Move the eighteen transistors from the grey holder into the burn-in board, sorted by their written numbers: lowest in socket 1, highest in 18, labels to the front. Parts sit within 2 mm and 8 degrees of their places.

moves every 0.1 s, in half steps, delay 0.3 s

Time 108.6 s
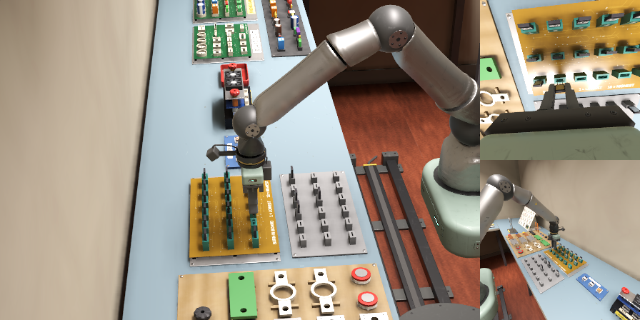C532 R496773635500600500496500600019e572668648

R502524501
R500520500
R500514500
R500510500
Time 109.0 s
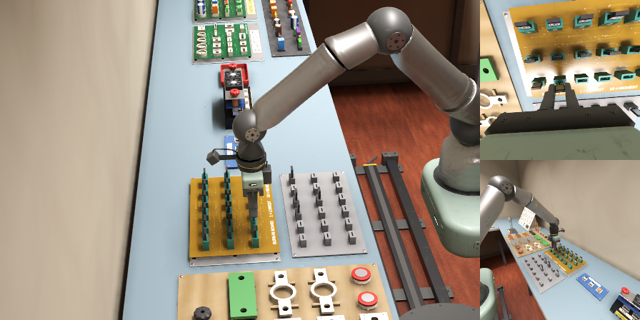C532 R496777635500600500496500600019e570669647

R500508500
hold
hold
hold
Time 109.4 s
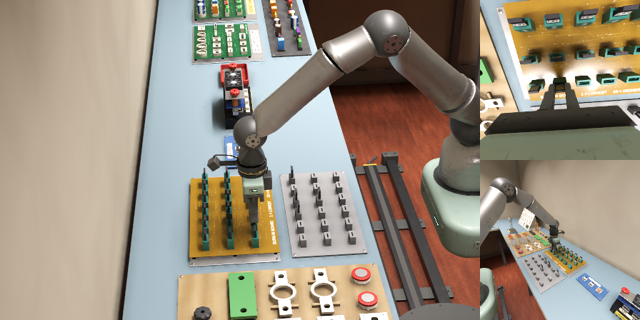C532 R496780635500600500496500600019e569670647

R500500500500500500515
hold
hold
hold
R500490500
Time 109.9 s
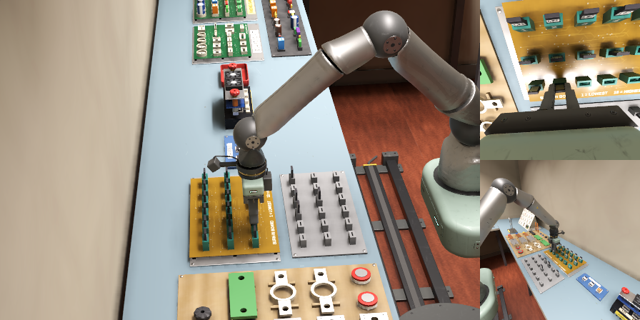C532 R496781635500600500496500600034e569670647

R500474500
R501466503
R504472506
R515484517
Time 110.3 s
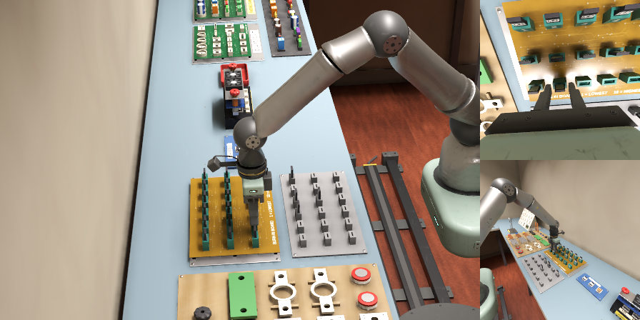C532 R496780635500600500496500600034e569670647

R533492532
R547496546
R554498555
R558500561
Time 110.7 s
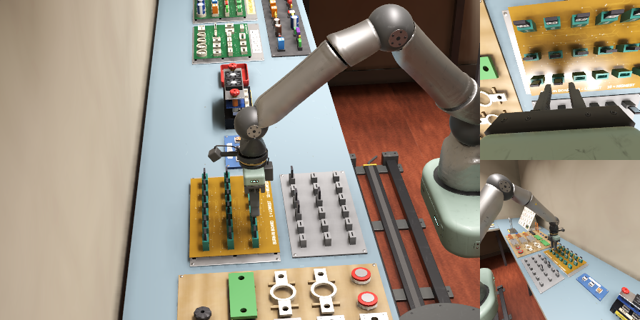C532 R498774637500600500496500600034e574665650

R562500562
R559502557
R553506553
R540514541
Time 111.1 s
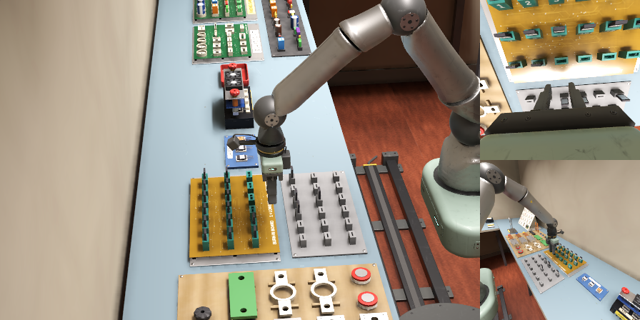C532 R510774650500600500496500600034e582658656

R528522528
R517526517
R509528510
R503526503
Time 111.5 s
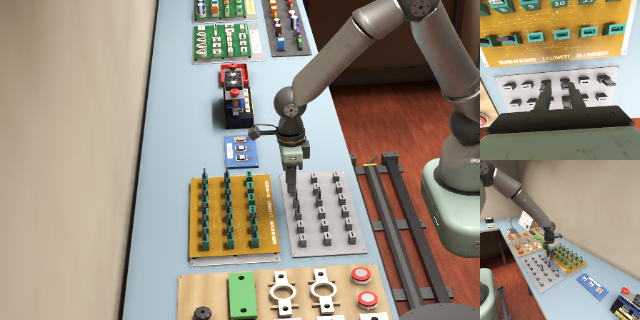C532 R521776660500600500496500600034e587655660

R500520500
R500512500
R500508500
hold
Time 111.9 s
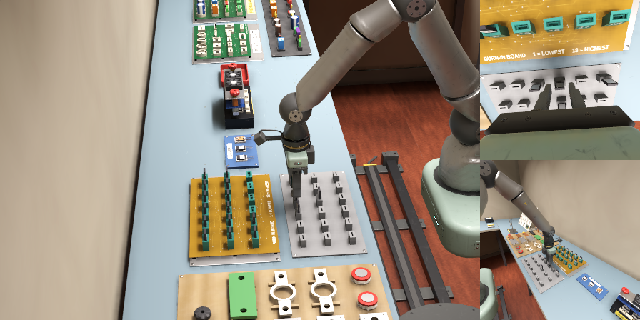C532 R522782662500600500496500600034e584657660

hold
R500500500
hold
hold
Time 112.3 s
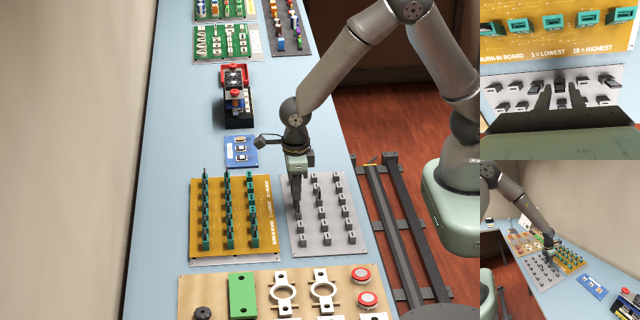C532 R522783662500600500496500600034e583657660

hold
R500500500500500500466
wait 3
R500498500
R500484500
R500470500
R500456500
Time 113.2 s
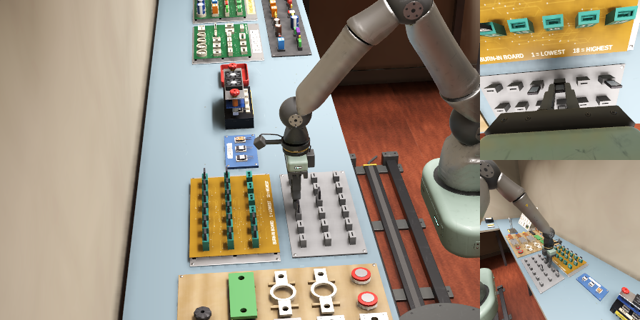C532 R522783662500600500496500600019e583657660

R498448499
R490452494
R477464487
R459480478
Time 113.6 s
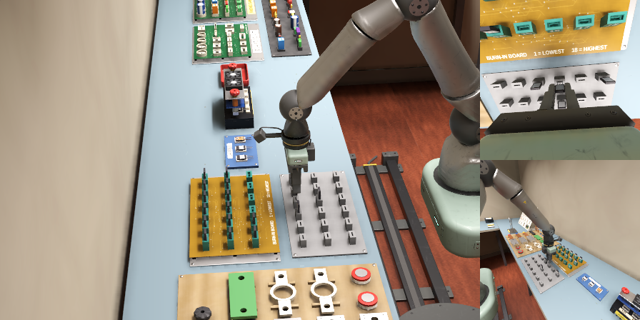C532 R522776662500600500496500600019e589654661

R442490471
R432498465
R429500462
R432504465
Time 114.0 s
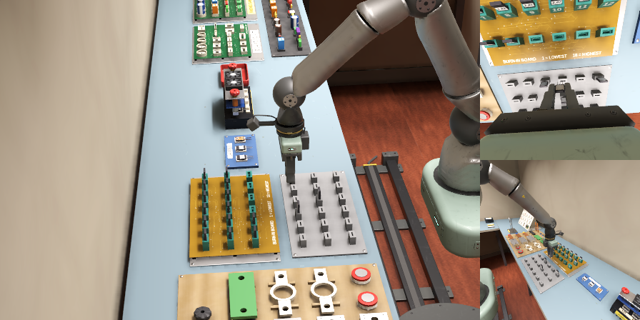C532 R516769658500600500496500600019e586656659

R441508471
R457514477
R472516485
R486516492
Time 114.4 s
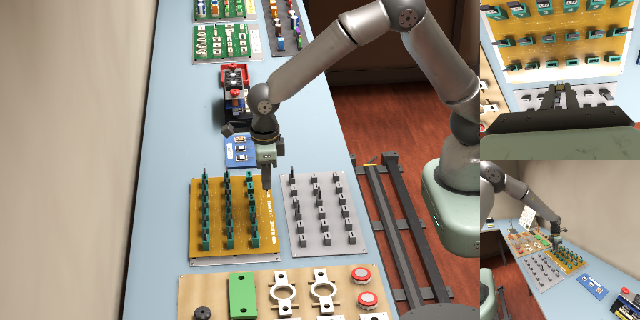C532 R502769651501600500496500600019e578661656

R493512497
R498508499
R500504500
hold
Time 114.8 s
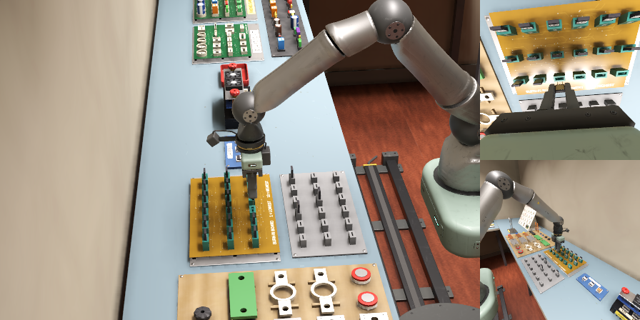C532 R495772648500600500496500600019e572666654

hold
R500510500
R500520500
R500524500
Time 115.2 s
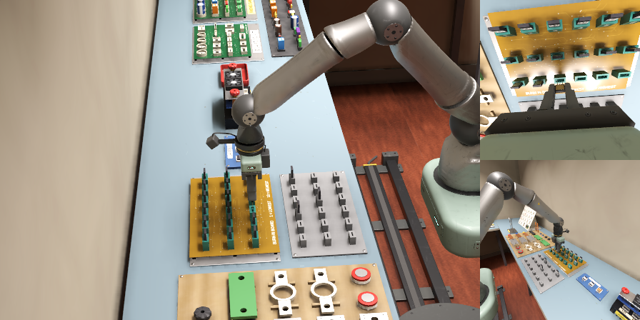C532 R495773648500600500496500600019e571666654

R500524500
R500520500
R500516500
R500510500
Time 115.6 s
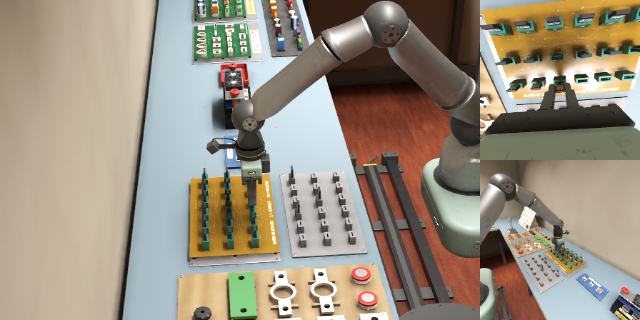C532 R495777648500600500496500600019e570668654

R500508500
hold
hold
hold
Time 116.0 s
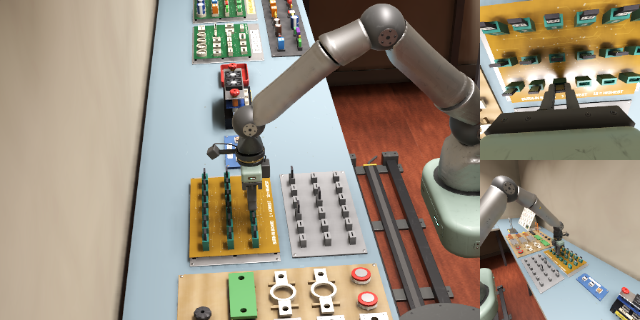C532 R495781648500600500496500600019e568669653

R500500500500500500515
hold
hold
hold
R500490500
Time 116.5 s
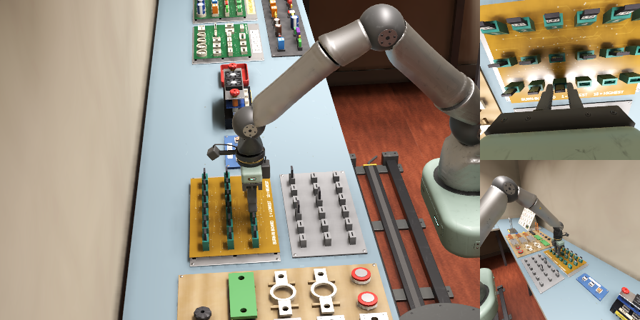C532 R495781648500600500496500600034e568669653

R500474500
R504466501
R509472504
R525482508
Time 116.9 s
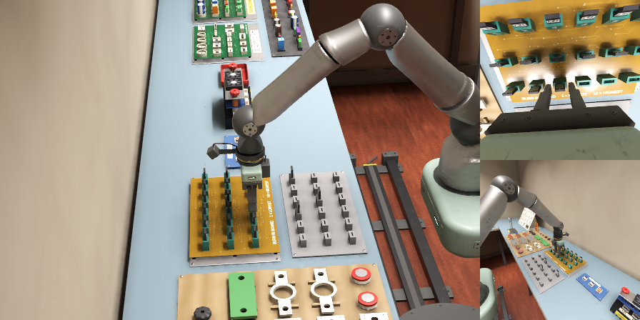C532 R495778648500600500496500600034e569668654

R547492516
R570496525
R585498531
R594500534
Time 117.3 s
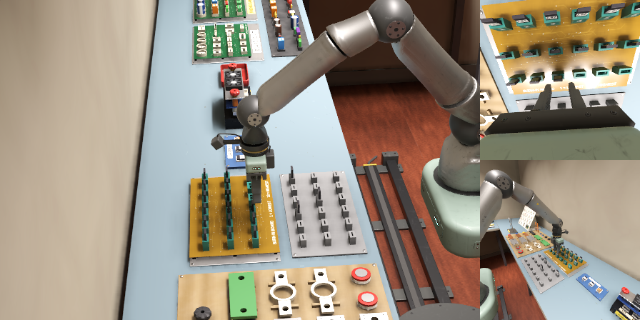C532 R501774650500600500496500600034e575663655

R596500535
R591502531
R582508527
R564514523
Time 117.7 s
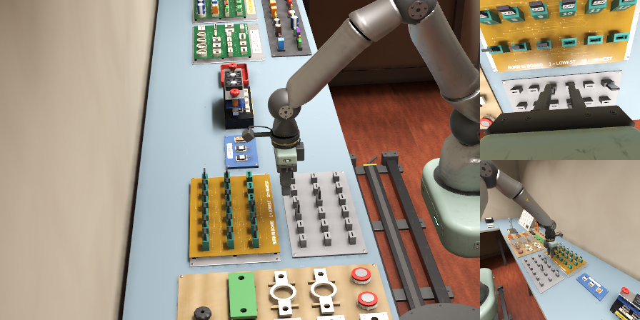C532 R521774657500600500496500600034e588655660

R543520517
R526526510
R513528505
R506526502
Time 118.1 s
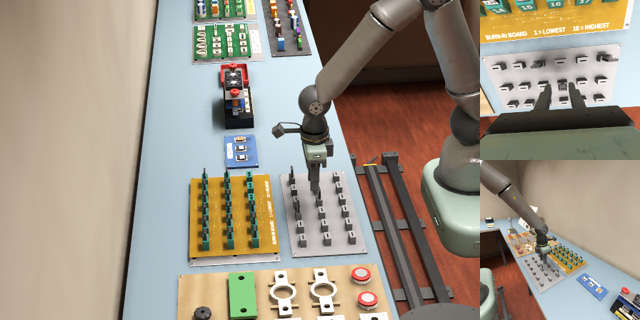C532 R535777662500600500496500600034e596651663

R502520501
R500512500
R500506500
R500504500
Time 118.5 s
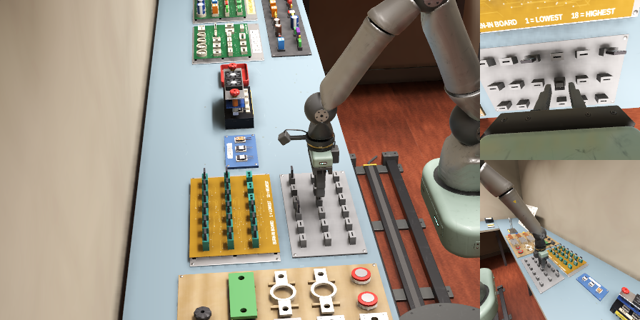C532 R537782663500600500496500600034e594652663

hold
hold
hold
R500500500500500500466
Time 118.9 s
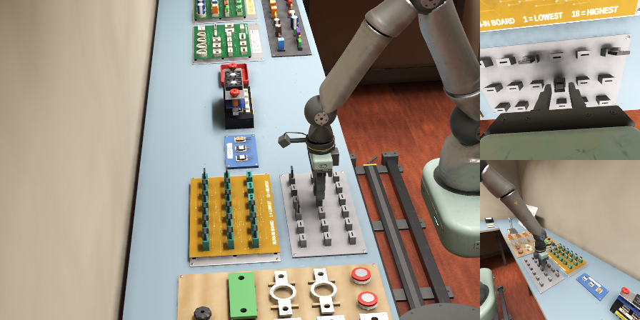C532 R537783663500600500496500600034e592653662

hold
hold
hold
R500492500
R500478500
